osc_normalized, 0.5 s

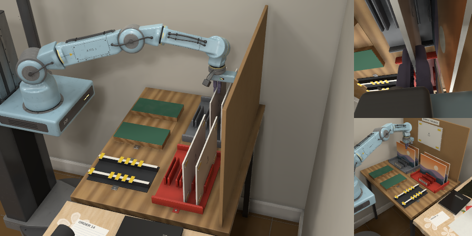R 742 233 199, 0 0 -100, 100 1 0, 4. Base. Camera 1088 -1229 1181, -27 75 -60, 95 31 -4

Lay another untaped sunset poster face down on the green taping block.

[-0.092, 0.004, 0.273, -0.004, -0.104, 0.000, 1.00, 0.000, 0.000, 0.000]
